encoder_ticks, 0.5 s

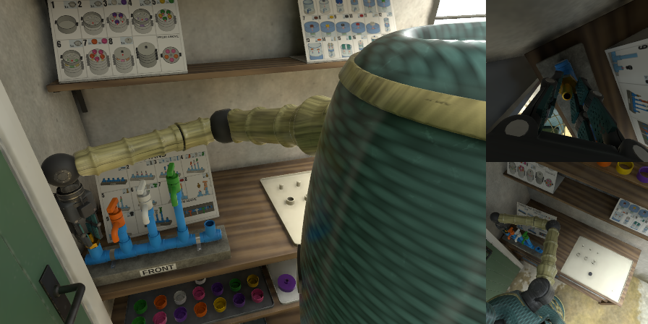R joints 67 46 106 92 -106 -90 -118, 800 -264 152, 0 -1 -100, -31 -95 1, 24. Torso joints 788. Base. Camera 225 255 722, 16 -86 -48, -99 -16 -4
2810,2571,3257,3099,840,1023,705,24,788,0,0,2048

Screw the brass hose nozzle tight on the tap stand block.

2808,2572,3260,3099,843,1024,695,0,788,0,0,2048
